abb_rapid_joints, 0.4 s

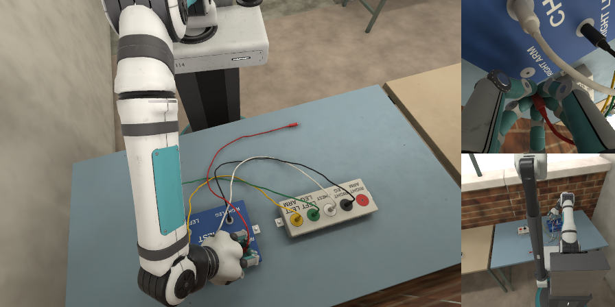R joints 4 59 69 32 69 -126, 683 81 906, -17 50 -85, -22 82 53, 10, tips 0 -16 143, 9 -3 146, 7 8 143, -8 9 142, -12 -2 145. Torso joints 719. Base. Camera 731 74 1522, -46 0 -89, 9 99 -5
MoveAbsJ [4.0,58.8,69.1,31.8,68.6,-125.6], vmax, fine, tool0;
g_MoveTo 10.0;
Set_thumb [0.0,-15.7,142.6];
Set_index [9.3,-2.5,145.7];
Set_middle [6.9,8.2,143.0];
Set_ring [-8.3,9.4,142.4];
Set_little [-12.3,-2.2,145.1];
Set_torso [718.7];
Set_base [0.0,0.0,0.0];

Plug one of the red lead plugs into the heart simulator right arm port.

MoveAbsJ [5.9,63.2,65.0,36.3,73.5,-127.7], vmax, fine, tool0;
g_MoveTo 0.0;
Set_thumb [0.0,-0.4,132.9];
Set_index [-22.4,7.3,119.3];
Set_middle [-9.9,-12.8,122.7];
Set_ring [7.8,-10.6,123.4];
Set_little [19.1,6.6,119.9];
Set_base [0.1,0.1,0.0];
